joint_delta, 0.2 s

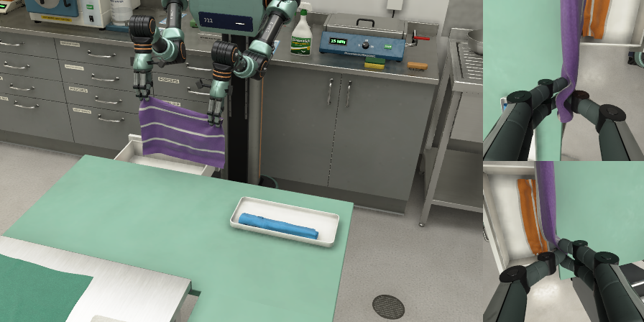R joints 48 -15 83 -10 -115 4, 646 -123 1105, 28 7 -96, 96 0 28, 0, tips 0 -6 144, 12 2 147, -12 2 146. L joints 45 -12 79 -6 -111 4, 646 134 1049, 22 -8 -97, -97 0 -22, 0, tips 0 7 146, 12 -3 147, -12 -5 148. Torso joints 779. Base. Camera 2074 646 1884, -80 -24 -55, -29 96 1

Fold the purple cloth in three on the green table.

R499501496501503501500t500523486i500481488m500483490 L496500501499504499500t500472483i500522488m500523488 B500500500
